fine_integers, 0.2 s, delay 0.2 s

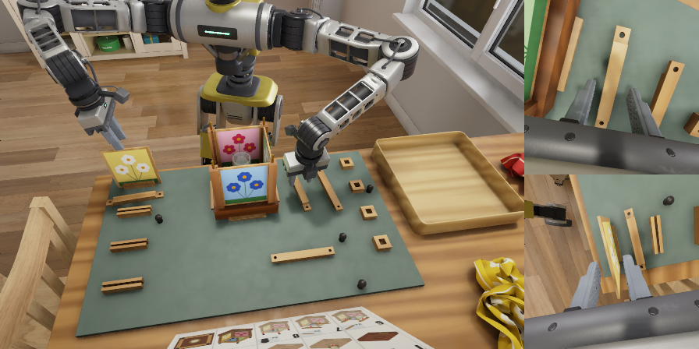R 452 -172 196, -6 16 -99, 94 35 0, 30. L 368 301 62, -16 -8 -98, -47 88 0, 42. Base. Camera 942 319 732, -64 -15 -75, -22 98 0
45201,-17200,19589,-17048,-24700,-1451,3028,36778,30062,6249,7232,-28783,651,4173,0,0,0

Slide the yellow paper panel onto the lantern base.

45214,-17224,17803,-17019,-24615,-1468,3028,36788,30070,6318,7274,-28785,655,4173,2,2,4
